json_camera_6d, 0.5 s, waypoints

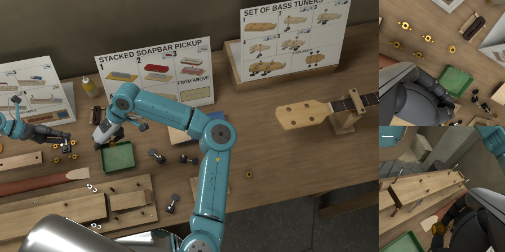R -255 56 1090, 1 37 93, -85 49 -19, 8, tips 18 30 106, 18 62 108, 6 44 69. L -420 35 1128, 99 11 9, 13 -38 -92, 0, tips 15 -39 124, 24 -54 125, 6 -53 126. Base. Camera 1273, 0 -36 -93
{"right": {"position": [-0.255, 0.056, 1.090], "rotation": [0.530, 0.787, -0.316, -0.848, 0.495, -0.191], "gripper": 0.008, "thumb": [0.018, 0.030, 0.106], "index": [0.018, 0.062, 0.108], "middle": [0.006, 0.044, 0.069]}, "left": {"position": [-0.420, 0.035, 1.128], "rotation": [0.062, -0.918, 0.391, 0.125, -0.381, -0.916], "gripper": 0.000, "thumb": [0.015, -0.039, 0.124], "index": [0.024, -0.054, 0.125], "middle": [0.006, -0.053, 0.126]}, "base": [0.000, 0.000, 0.000]}

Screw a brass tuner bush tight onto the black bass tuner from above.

{"right": {"position": [-0.255, 0.055, 1.091], "rotation": [0.530, 0.787, -0.317, -0.848, 0.494, -0.192], "gripper": 0.000, "thumb": [0.018, 0.032, 0.105], "index": [0.019, 0.058, 0.107], "middle": [0.006, 0.044, 0.069]}, "left": {"position": [-0.420, 0.035, 1.128], "rotation": [0.062, -0.918, 0.392, 0.126, -0.382, -0.915], "gripper": 0.000, "thumb": [0.018, -0.053, 0.119], "index": [0.022, -0.047, 0.122], "middle": [0.005, -0.044, 0.120]}, "base": [-0.001, -0.128, -0.002]}
